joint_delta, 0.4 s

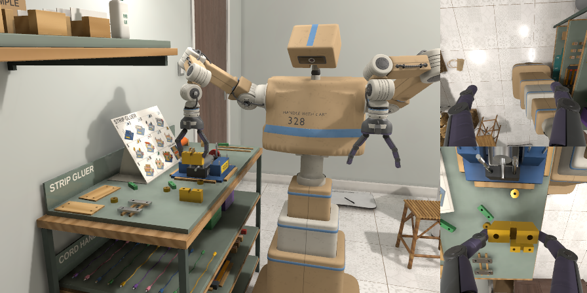R joints -27 129 28 110 -69 28 45, 348 -429 966, 1 1 -100, 0 100 1, 77, tips 0 -48 146, 0 46 147. L joints 125 27 -106 101 -84 29 -108, 391 220 994, 0 0 -100, 0 -100 0, 126, tips 0 75 146, 0 -74 147. Torso joints 443. Base. Camera 1703 106 1354, -93 -29 -24, -30 95 -1

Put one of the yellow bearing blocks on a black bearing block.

R674520360523489577436485t500526496i500465493 L499499499498501499499500 B500500500
